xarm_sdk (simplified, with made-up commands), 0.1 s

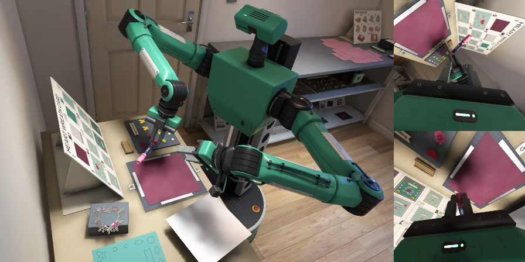R 552 -24 981, 28 -6 -96, -45 87 -18, 15. L 585 161 1080, 13 -87 -47, 56 -33 76, 38. Base. Camera 1056 575 1666, -61 -50 -62, -71 69 14
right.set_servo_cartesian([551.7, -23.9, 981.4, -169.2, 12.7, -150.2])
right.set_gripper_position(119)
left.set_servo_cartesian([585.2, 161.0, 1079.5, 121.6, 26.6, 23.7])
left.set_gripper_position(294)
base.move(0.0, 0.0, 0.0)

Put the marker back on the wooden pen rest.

right.set_servo_cartesian([557.0, -33.1, 975.6, -173.8, 13.4, -166.7])
right.set_gripper_position(0)
left.set_servo_cartesian([585.4, 160.7, 1079.4, 121.6, 26.5, 23.8])
